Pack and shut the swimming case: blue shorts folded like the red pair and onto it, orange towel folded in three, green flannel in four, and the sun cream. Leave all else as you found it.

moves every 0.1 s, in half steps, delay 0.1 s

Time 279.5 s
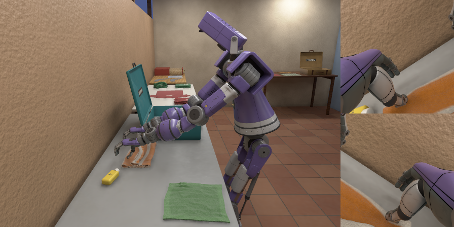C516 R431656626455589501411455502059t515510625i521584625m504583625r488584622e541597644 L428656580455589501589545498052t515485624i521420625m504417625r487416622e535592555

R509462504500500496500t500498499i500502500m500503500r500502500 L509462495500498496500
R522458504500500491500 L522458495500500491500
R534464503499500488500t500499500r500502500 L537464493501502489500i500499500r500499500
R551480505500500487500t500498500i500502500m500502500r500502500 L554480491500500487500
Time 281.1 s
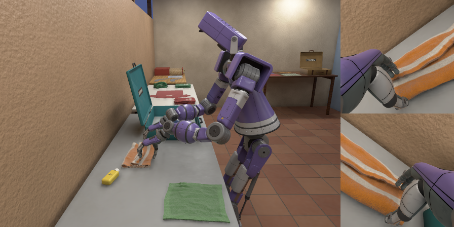C516 R467656629483598501402483502068t515505625i521588625m504588625r487588622e564609667 L465656574482598500598518498058t515490624i521416625m504417625r487416622e557605526

L500500500
hold
Ri500501500m500501500r500501500
R500506500 L498506499
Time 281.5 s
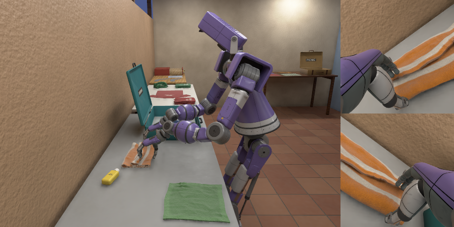C516 R467656629483598501402483502068t515505625i521588625m504588625r487588622e564609667 L465656574482598500598518498058t515490624i521416625m504417625r487416622e557605527

R498514499t500499500 L498514499501500498500t500501500m500499500
R497520501498500499500 L498520499
R497520501i500501500m500501500r500501500 L497520501
R498520499 L500520500
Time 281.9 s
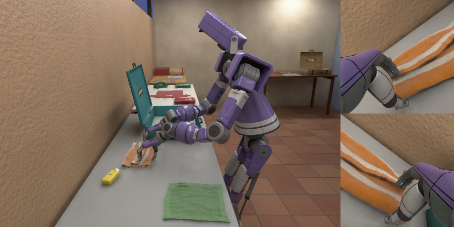C516 R467659629483599500401483502069t515504625i521589625m504589625r487589622e564609666 L464659574483599500599517498059t515490624i521416625m504416625r487416622e556605527

R498520499501500498500t500499500r500501500 L500520500
R498520499 L498522499499500497500
R497520501 L497520501
R499514502 L500512500
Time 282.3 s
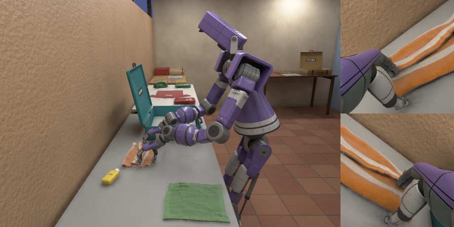C516 R466663629484599500401484502071t515504625i521589625m504590625r487590622e564609664 L464663574484599500599516498059t515490624i521416625m504416625r487416622e556606529

hold
L500502500
hold
Ri500498500m500499500r500499500 Lt500499500i500501500m500501500r500501500
R500504500t500501500r500495500 L498502499t500496500i500502500r500505500
R497504501t501511500i500493500m500497500r500494500 Lt501487499i500507500m500504500r500506500
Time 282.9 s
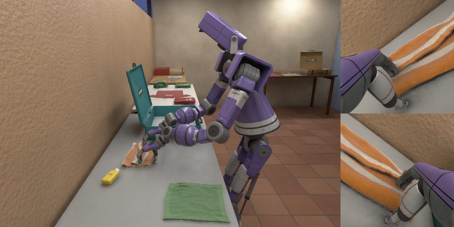C516 R466664629484599500401484502071t515504625i521589625m504590625r487590622e564609664 L464664574484599500599516498060t515491624i521416625m504416625r487416622e556606530

R496504500t501522499i499488500m500494499r500495500 L496502500t501477497i500513499m500507499
R496504500t502532496i499483499m500490499r500496500 L496502500t502470493i500519497m500510498r500504500
R494502499t502528495i499483498m500488499r500493500 L496502500500500500500t499505501i501500500m500500501
R494500499t502521494i500483497m500486499r500489500 L496500500501500503500t499509503i500498501m500499501
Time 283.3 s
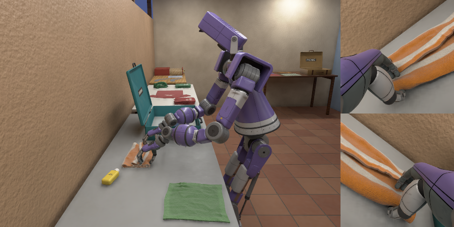C516 R465665629484599500401484502042t516523624i521578625m504583625r487583622e563609664 L463665574484599500599516498029t516469622i521428624m504422624r487422622e556606530

R496500500501500503500t500507498i500489498m500489499r500487500 L496502500t499505502i500500501m500500501r500506500
R497502501t499499501i500494500m500493500r500489500 L496502500499500502500t501491498i500507499m500504499r500506500
R496504503499500502500t499495502i500497500m500497500r500495500 L496500500499500502500t502480495i500512498m500506499
R496504503498500504500t498491503i500501501m500500501r500500499 L497502501501500503500t502477493i500514497m500508499r500503500
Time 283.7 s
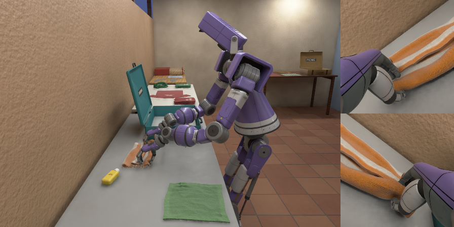C516 R464664629483598501402483502016t517537621i520566624m504570624r487570622e563609663 L462664574482598500598518498031t516472623i521429625m504424625r487427622e556606530

R496504503t498487503i501506501m500502501r500504500 L497502501501500503500t502477491i499515496m500509498r500503500
R496504500501500503500t498492502i501504501m500500501r500501500 L497502501500500504500t501483493i499513496m500508498r500504500
R496504500500500504500t499495501 L496502500i499514497r500504500
R496502500500500504500t499499501i500501501 L496502498500500504500i500514496m500506499r500504500e499498497
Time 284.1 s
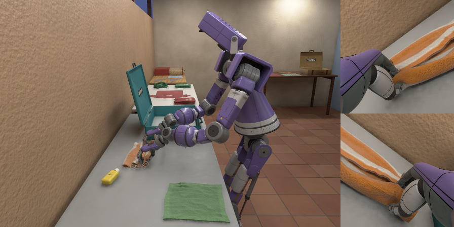C516 R463664629480598500402480502030t515525624i521569625m504571625r487571622e563609663 L462664574480598500598520498009t517458620i520435624m504431623r487431622e556606531

R496502500500502504500t500501500i500499500m500498500r500496500 L496502498500500504500t502481491i500516495m500507499r500504500
R495502502500502504500t501516496i499493498m500496499r500495500 L496502500500500504500t502480491i500517495m500507499
R495504502500500504500t503529491i499485496m500492498 L496504500500500504500t502479490i500518494m500507498r500503500
R496504500501500507500t503534486i499482494m500491496 L496502498499500506500t502478490m500507498r500503500
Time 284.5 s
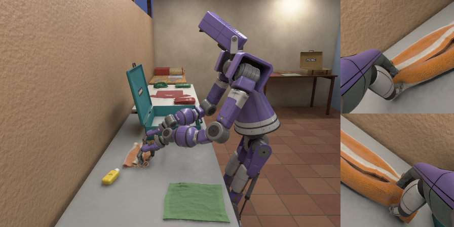C516 R462664629477597500403477502026t515527624i521568625m504568625r487567622e563610662 L461664574477597501597523498007t517458620i521436625m504434624r487436622e556606531

R497502501501500507500t503525489i500484495m500492497r500497500 L498502499499500506500t502478489i499519493m501508498r500503500
R497502501499500506500m501492498 L496502500501500507500t501477489
R497502501499500506500t503522489i500484495r500496500 L496504500501500507500i499520493r500503499
R496504500501500507500t503523489i499483495m500492498 L496504500499500506500m500508497
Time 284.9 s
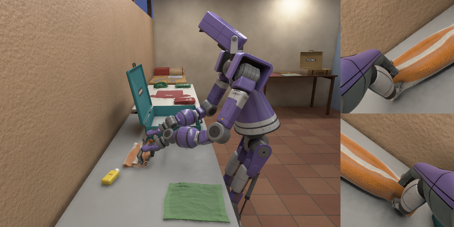C516 R461664629472596500404472502009t516539621i521563624m504564624r487564622e565610661 L460664574472596501596528498006t517457621i521436625m504435624r487438622e558607531

R496504500501500507500t503524489i499483494m500491497r500496499 L496504498499498506500t502477488i499521492
R496504500501500507500i499482494e503502499 L496504498501498507500r500502500
R497504501500500504500t503525488m500491497r500496499 L498502499502500505500
Rt503525488 L498502499
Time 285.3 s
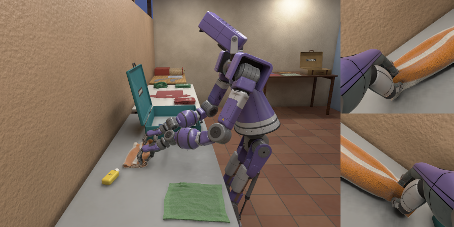C516 R461665629467594501406467502009t516539622i521563625m504563624r487563622e566611660 L459665574467594501594533498006t517457621i521436625m504436624r487439622e559608532

R499502502t503526488i499481493m500490497
Rr501496499
Rm501490496
Rt503527487r501495499
Ri498480493
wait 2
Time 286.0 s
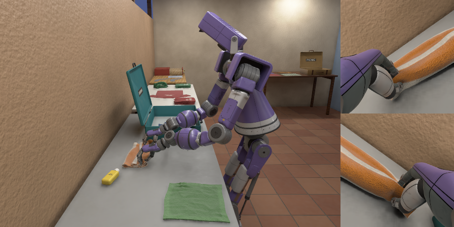C516 R460664629466594500406466502008t516539622i522563625m504563625r487561622e566611661 L459665574466594501594534498006t517457621i520436625m504436624r487439622e560609532

Ri499480492m500489496
hold
R499498502 L496496500
R496490503t504528486 L496488500
R495484502r500496499 L496482500
R496478500 L496480500
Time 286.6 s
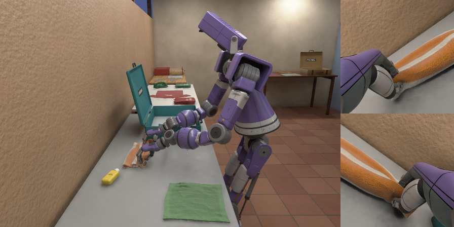C516 R460664629466594500406466502008t515539622i520562625m503562625r487560622e566611661 L459663574466594501594534498006t517457621i520436625m504436624r487439622e559608532

R496476500 L496478500
R496476500i500479492 L494476499
R491474500 L489472499
R487470500 L487468500
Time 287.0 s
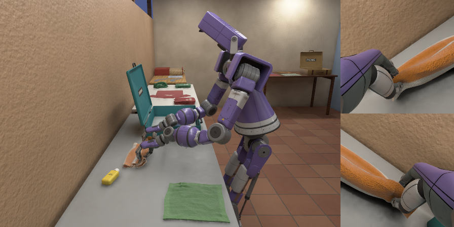C516 R459658629466594500406466502008t516539622i521562625m503562625r487560623e565610663 L458658574466594501594534498006t517457621i520436625m504436624r487439622e558608530

R484468501 L485468499
R484466501 L484468501499500502500
R484466501 L484468501
R487466500 L487466500e482486491
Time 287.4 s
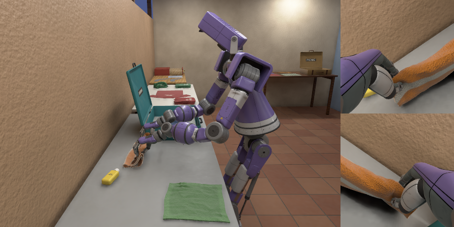C516 R456651629466594500406466502008t516539622i521562625m503562625r487560623e562609664 L454651574466594501594534498006t517457621i520436625m504436624r487439622e556606530

R489466499 L489464499
R491464500 L491464500
R496460500 L496460500
R499450502 L498450499
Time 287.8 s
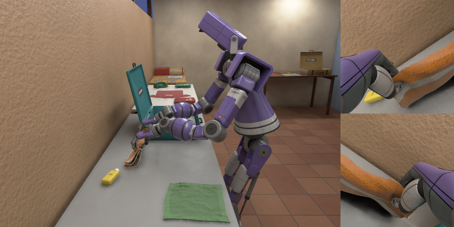C516 R453643629466594500406466502008t516539622i521562625m503562625r487560623e559607665 L452643574465594501594535498006t517457621i520436625m504436624r487439622e553603528

R502446501e489490517 L502448501
R503442499 L503444499
R504444500 L504444500
R506442501 L506442501
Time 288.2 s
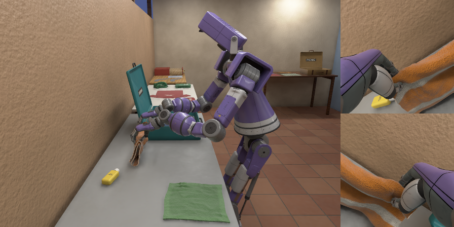C516 R454632629466594501406466502008t516539622i521562625m503562625r487560623e557605668 L453632574465594501594535498006t517457621i520436625m504436624r487439622e551601525

R509444500 L509444500
R509446500 L510446498e488484488
R507462499 L507460499e490486488
R503486499 L504484502e495494497
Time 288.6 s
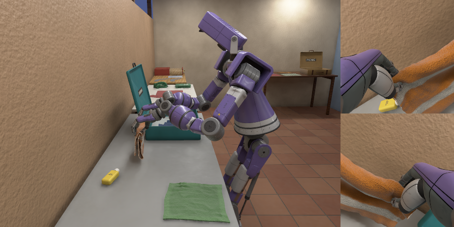C516 R456619629466594500406466502008t516539622i521562625m503562625r487560623e555603670 L454619574465594501594535498006t517457621i520436625m504436624r487439622e549599523

R502500501
hold
hold
Rt504529486
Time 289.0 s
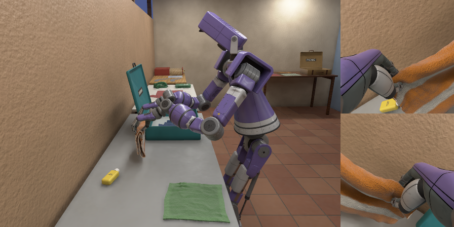C516 R456619629466594500406466502008t516539622i521562625m503562625r487560623e555603670 L455619574465594501594535498006t517457621i520436625m504436624r487439622e548598522

hold
hold
Rr500496499
hold
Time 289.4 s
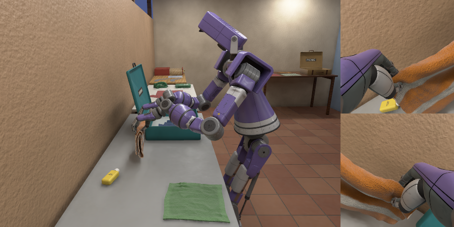C516 R456619629466594500406466502008t516539623i521562626m503562625r487560623e555603670 L455619574465594501594535498006t517457621i520436625m504436624r487439622e548598522

Rm501489496r501495499
Rm501489495
hold
hold
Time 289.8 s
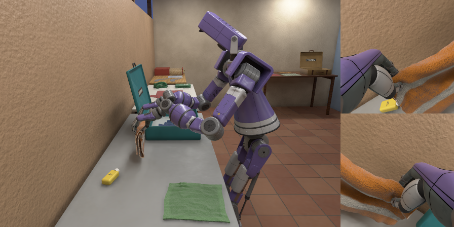C516 R456619629466594500406466502008t516539623i521562626m504561626r487559623e555603670 L455619574465594501594535498006t517457621i520436625m504436624r487439622e548598522

hold
Rr501492497
hold
hold
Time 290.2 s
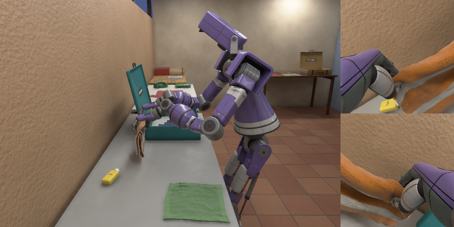C516 R456619629466594500406466502008t516539623i521562626m504561625r487558623e555603670 L455619574465594501594535498006t517457621i520436625m504436624r487439622e548598522

Rr501493497
hold
hold
hold
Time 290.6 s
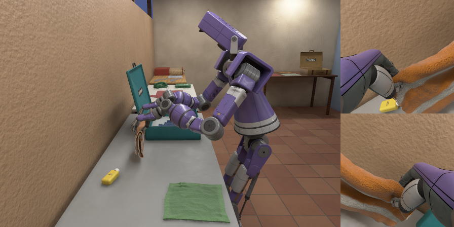C516 R456619629466594500406466502008t516539623i521562626m504561625r488557622e555603670 L455619574465594501594535498006t517457621i520436625m504436624r487439622e548598522

hold
hold
hold
hold
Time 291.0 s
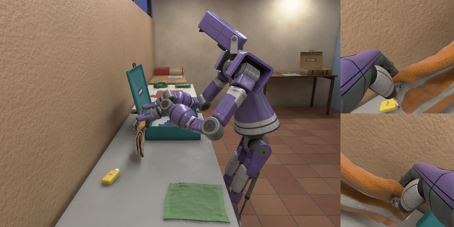C516 R456619629466594500406466502008t516539623i521562626m504561625r488557622e555603670 L455619574465594501594535498006t517457621i520436625m504436624r487439622e548598522

hold
R518486495499506502500 L509486495500504500500
R537472489501510503500 L518474491500510500500
R545466486501512503500 L523468489499512502500
R543468485500512500500 L524468492499512502500
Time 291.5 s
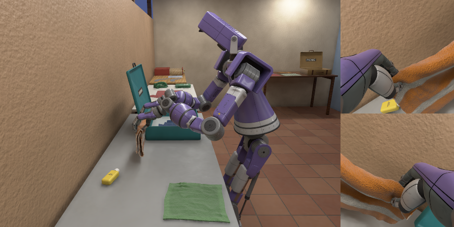C516 R460616628465594502406465505008t516539623i521562626m504561625r488557622e557604669 L456616573465594502594535495006t517457621i520436625m504436624r487439622e549597520

R542470487500512500500 L521470493500510500500
R543470485500512500500e504506488 L521470490502510501500
R543468485500512500500 L522468491502512501500
R545466486502512501500 L522466491500512500500
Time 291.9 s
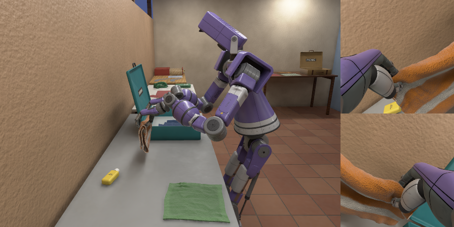C516 R469609625465594504407465513008t515539623i521562626m504561625r488557622e559606666 L461609571465593505593536487005t518457621i520436625m504436624r487439622e551595513

R545468486502512501500 L522468491500512500500
R542470487500512500500 L522470491500512500500
R542468487500512500500 L522468491501510503500
R542470487502512501500 L522468491501510503500i500522492
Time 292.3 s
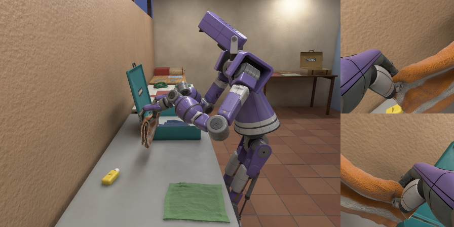C516 R478602622465593508409464521008t515539623i521562626m504561625r488557622e559607662 L466602570465593508591536479005t518456621i520436625m504436624r487439622e552592507

R542468487502512501500 L522468491500512500500
R542468487500510500500 L521468490500512500500
R543468485499512502500 L521468490500512500500t501477488m500508497r500502500
R540472486502512501500e486496475 L520470492502510501500
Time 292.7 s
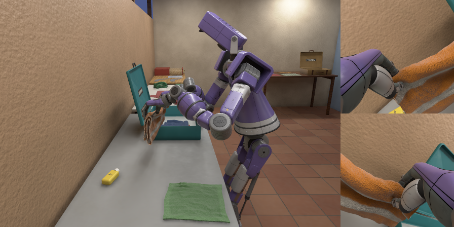C516 R488595620465593511411463528008t514539623i521562626m504561625r488558623e558608656 L471595568465593511588537472005t519457621i521436626m504437624r487440622e554588501

R524482492 L513480495502506501500t500476488
R507494499500502500500
hold
Li499523492m501508497
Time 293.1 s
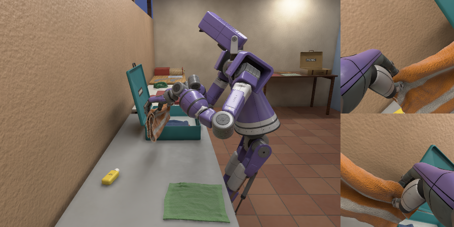C516 R493591618465593513413462532008t514539623i521562626m504561625r488558623e556608653 L474591567465593513587538468005t519456621i521436626m504437624r487441622e555585498

Lr500502499
Lt500476487i499523491 B500499499
Lt500475487i498523491m500509497 B501496497
B501493494
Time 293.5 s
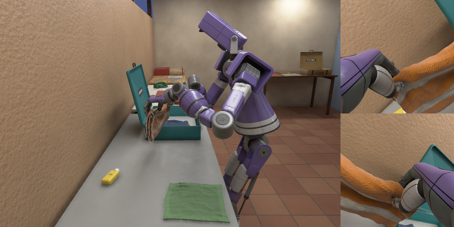C516 R493591618465593513413462533008t514539623i521562626m504561625r488558623e556608653 L474591567465593513587537468005t520457621i522436626m504437625r487441622e555585498

R499500502 B502490492
B502487489
B503484486
B504481484
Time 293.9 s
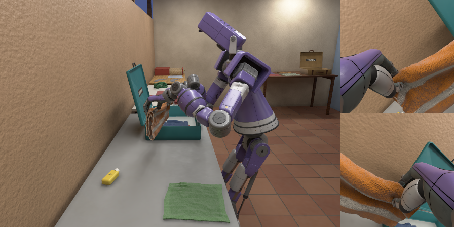C516 R493591623465593514414462534008t514539623i521562626m504561625r488558623e557608658 L473591572465593514586537466005t519457622i520436626m504438625r487442622e552585503

B504478482
Ri499479491 B504475480
Rt506530485 B504473477
B505470475
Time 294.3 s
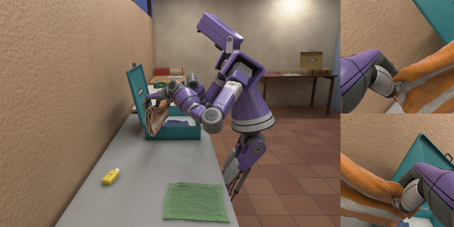C516 R493592640466593516416462539008t514539623i521562626m504561625r488558623e559608669 L470591590466593516584537461004t519457622i519436626m504438625r487442622e546585515

B505469474
B506466472
B506465471
B506463470
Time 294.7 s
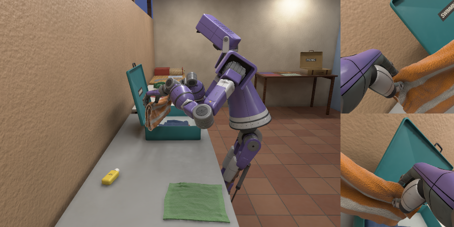C516 R495591661467593518419462546008t513539623i522562626m504561625r488559623e563608686 L468591614468593519581537455004t519457622i519436626m504438625r487442622e538585533

B506462469
B506462468
B506461467
Lt500475487r501501500 B507460466
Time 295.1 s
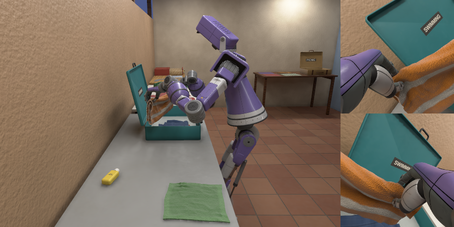C516 R499591687469593521424462553008t513539623i522562626m504562625r488559623e569608705 L468591642469593521576537447004t519456622i519436626m504438625r487442621e530585556

Li501524491 B507460467
B506460467
Lt499474487r500501500 B506460466
B506461467
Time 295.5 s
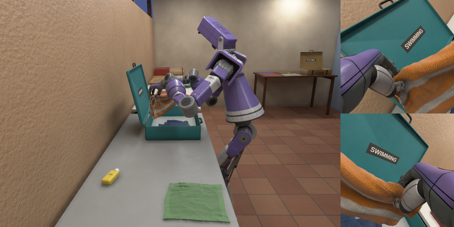C516 R507592715471593524429463560008t512539623i522561625m504562625r488559623e578608725 L471591673472593524571537440004t522457622i524437626m504439625r488443622e524585580

Lt497473486m501508496 B506462469
R501500498500502500500 Lr500502500 B506463470
Li495524490 B506464469
B506466471
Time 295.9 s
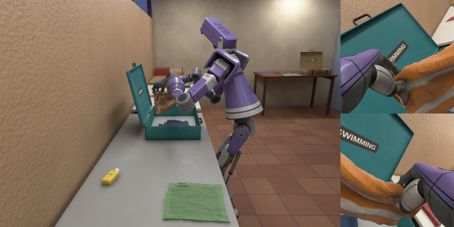C516 R517591740474593527436462567008t512539623i522561625m504562625r488559623e589608744 L477591702474593527565537434004t523456622i525437626m504439625r488443622e521585605

B506468473
B505469475
Li497525490 B504472477
R500498500 B504474478
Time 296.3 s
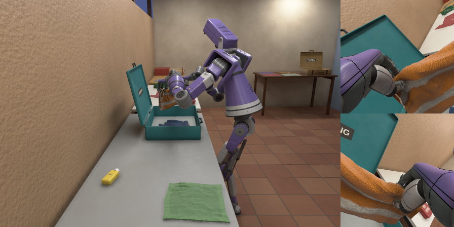C516 R527592761476593529442463572008t511538623i522561625m504562625r488560623e599608758 L484591726477593529559537428003t523456622i523436626m504439624r488445622e520585626

Rt508530485i498480492 Lm500508497 B504477481
B504479483
B504482485
Rm501488495 B503485487
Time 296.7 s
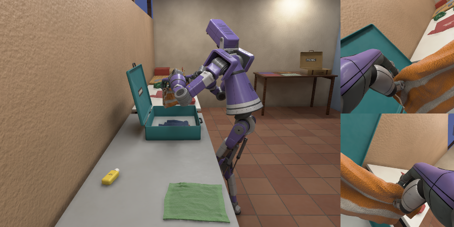C516 R535591775478593530446463576008t510538623i522561625m504562625r488560623e607607769 L491591744478593530554537425003t522456622i522436626m504440624r488445622e520585641

B502488490
B501491493
B501495495
hold
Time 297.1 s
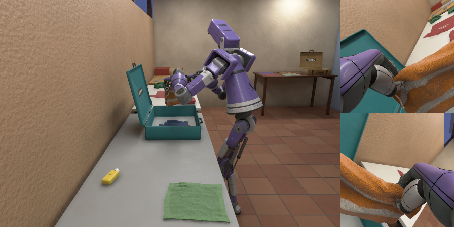C516 R540591783479593531449463577008t510538623i522561625m504562626r488560623e612607774 L495591753479593531552537423003t522456622i522436626m504440624r488445622e521585649

hold
hold
hold
hold
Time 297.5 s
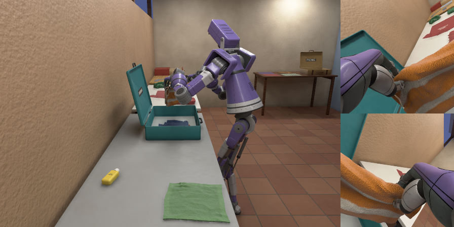C516 R541591784479593531449463577008t510538623i522560625m505562626r488560623e612607775 L495591753479593531552537423003t522456622i522436626m504440624r488445622e521585650

hold
hold
hold
hold
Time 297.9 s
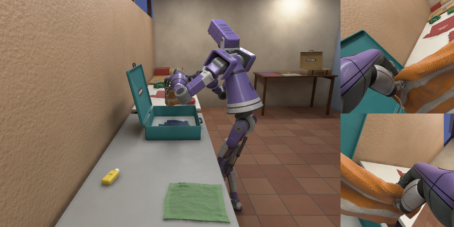C516 R541591784479593531449463577008t510538623i522560625m505562626r488560623e612607775 L495591753479593531552537423003t522456622i522436626m504440624r488445622e521585650

hold
hold
hold
R495502502500508500500 L488500519500506500500
R488502505500514500500 L475502537500514500500
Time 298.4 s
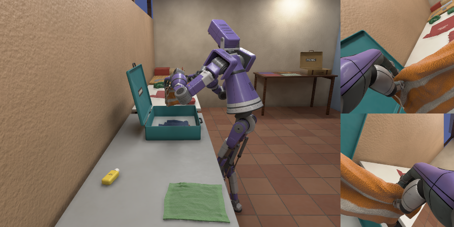C516 R541591784479593531449463577008t510538623i522560625m505562626r488560623e612607775 L495591753479593531552537423003t522456622i522436626m504440624r488445622e521585650

R483502507498516499500 L469504545498518499500
R484504505498516499500r500491496e477498480 L469504545500518500500
R486504506500518500500e480500472 L471504546500516500500
R488504507500518500500e481500471 L472504544500516500500
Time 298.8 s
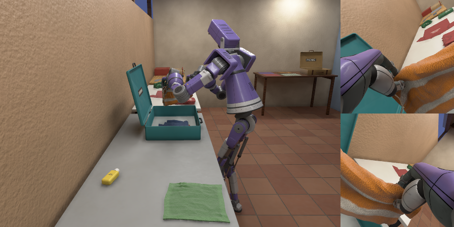C516 R538592785483593532458464583008t510538623i522560625m505562626r488560623e607607772 L489592762483593533542537417003t523456622i522436626m504440624r488445622e517583657

R488506507498518499500e478498472 L472504544500518500500
R486508506498520499500t509531485i498481492e478498472 L472508544498520499500
R486506506500522500500e476496468 L471508546497522501500
R486508506500524500500e476494468 L471506546499524502500
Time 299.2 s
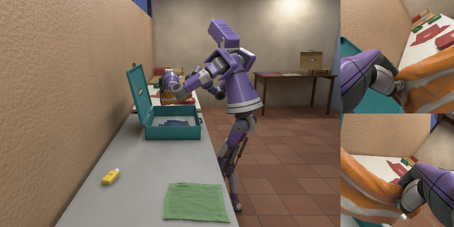C516 R535593786488593534469465588008t509538623i522560625m505562626r487560623e603606765 L483594772488594533531535412003t523456622i522436626m504441624r488445622e514580666

R487510505498524499500i499481492r501491497e477494466 L474510543500524500500
R488510505497524501500e475492465 L478508540500524500500
R490512506499524502500e479492470 L485514535498524499500
R492516507500522500500t511532485e483492476 L489516535497522501500
